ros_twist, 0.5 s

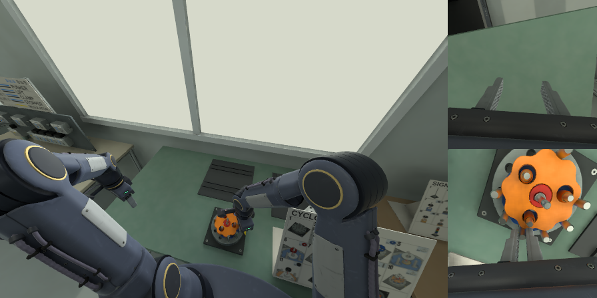R 344 21 77, 1 0 -100, 87 50 1, 11. L 278 500 181, 0 0 -100, 26 97 0, 60. Base. Camera 54 23 762, 73 19 -65, 25 -97 0

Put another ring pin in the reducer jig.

right_twist: {linear: {x: 0.000, y: 0.001, z: 0.001}, angular: {x: 0.00, y: 0.00, z: 0.00}}
right_gripper: {position: 0.026}
left_twist: {linear: {x: 0.000, y: 0.000, z: 0.000}, angular: {x: 0.00, y: 0.00, z: 0.00}}
left_gripper: {position: 0.060}
cmd_vel: {linear: {x: 0.000, y: 0.000}, angular: {z: 0.000}}
